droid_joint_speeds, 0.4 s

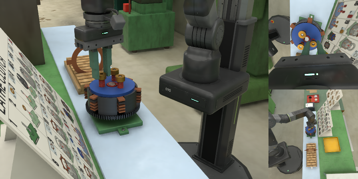R joints -11 34 73 0 72 -74, 593 41 144, 0 0 -100, 100 -9 0, 24. Torso joints 390. Base. Camera 1024 593 429, -64 -64 -43, -71 70 0

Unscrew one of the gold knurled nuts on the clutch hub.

[-0.01, -0.01, 0.01, -0.01, -0.01, -2.23, 0.86, 0.000, 0.000, 0.000, 0.000]
